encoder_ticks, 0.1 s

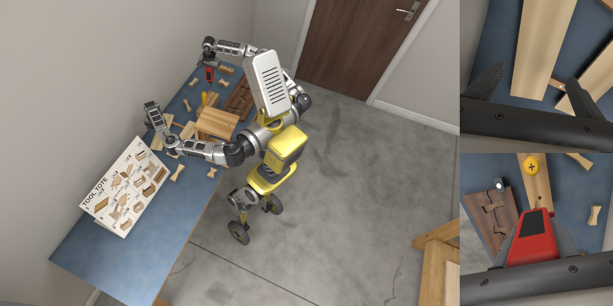R joints 109 5 -112 44 -63 91 -81, 580 -83 278, 0 -1 -100, 90 44 -1, 42. L joints 75 34 -77 50 -103 86 -37, 581 318 80, -1 0 -100, -78 -62 1, 89. Torso joints 447. Base. Camera -417 700 1473, 38 -37 -85, -67 -75 3
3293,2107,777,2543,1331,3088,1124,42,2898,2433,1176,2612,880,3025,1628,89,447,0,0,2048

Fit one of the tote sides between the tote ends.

3257,2097,762,2524,1325,3056,1115,32,2891,2426,1174,2600,875,3010,1624,89,446,0,0,2048
